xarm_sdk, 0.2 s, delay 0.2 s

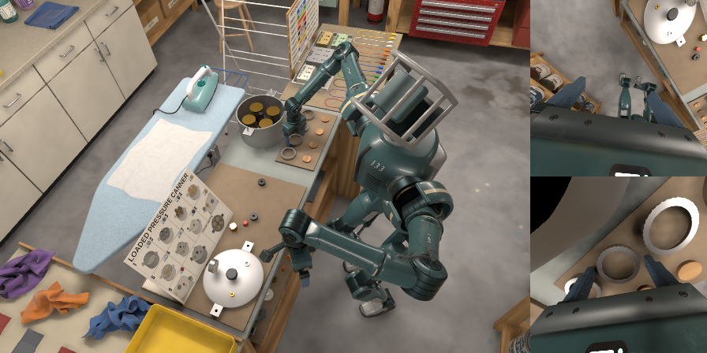R 244 -502 33, 1 1 -100, -89 -45 -1, 86. L 440 288 422, -1 0 -100, 0 -100 0, 110. Base. Camera 527 724 1409, -5 -61 -79, -97 23 -11
right.set_servo_cartesian([244.3, -501.7, 33.1, -179.6, 0.2, -63.1])
right.set_gripper_position(668)
left.set_servo_cartesian([440.1, 288.3, 422.5, 179.8, 0.3, 0.0])
left.set_gripper_position(850)
base.move(0.0, 0.0, 0.0)

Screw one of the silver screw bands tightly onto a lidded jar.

right.set_gripper_position(475)
left.set_servo_cartesian([440.2, 288.3, 422.3, 179.8, 0.3, 0.0])
